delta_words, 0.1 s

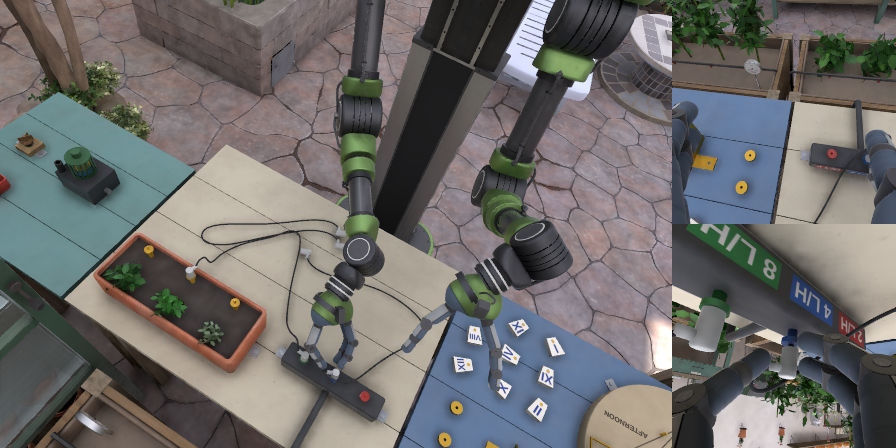R 120 922 259, 7 69 -72, 94 20 28, 21, tips 0 -19 145, 12 19 147, -12 18 147. L 295 704 204, -22 63 -74, -91 14 39, 126, tips 0 75 145, 12 -74 147, -12 -74 147. Base. Camera 1006, 12 83 55, 99 -14 0

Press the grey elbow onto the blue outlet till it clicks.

R left 1 up 20 near 2 tipaway 1 cw 8 tipright 8 close 1t500500500i500499500m500500500 L right 0 B500500500
